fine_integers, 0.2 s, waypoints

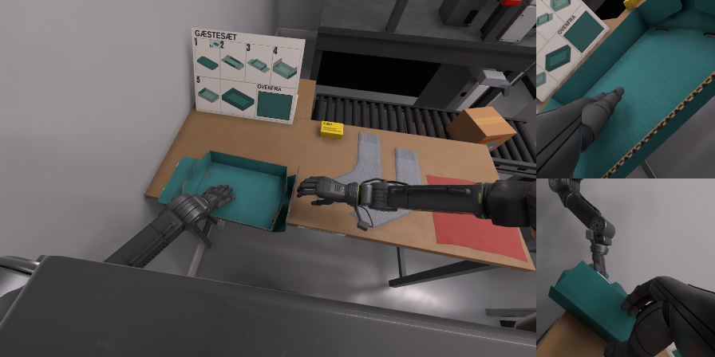R 422 -64 879, 8 57 -82, 12 81 57, 44, tips 13 11 104, 17 67 105, 3 68 105, -10 69 102, -23 70 92. L 373 207 799, -8 2 -100, -99 15 8, 25, tips 47 -87 62, 22 -120 81, 4 -129 85, -15 -122 82, -34 -103 71. Base. Head 8 59. Camera 118 9 1474, 51 8 -86, 14 -99 0
42164,-6407,87909,2101,29467,9303,4386,1277,1114,10441,1747,6747,10525,329,6774,10543,-1043,6850,10239,-2305,6987,9156,37338,20667,79868,20119,-23460,-973,2487,4683,-8731,6243,2244,-12045,8119,358,-12910,8529,-1486,-12201,8171,-3366,-10306,7141,0,0,0,1449,10270

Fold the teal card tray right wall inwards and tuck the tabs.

42267,-5779,87598,2111,29476,9289,4412,1289,1081,10443,1743,6754,10522,326,6689,10538,-1046,6832,10237,-2304,6992,9154,37093,20691,79281,19867,-23242,-1404,1001,4658,-8739,6253,2236,-12049,8098,457,-11468,9862,-1448,-12114,8151,-3365,-10309,7137,6,16,-1,1449,10270
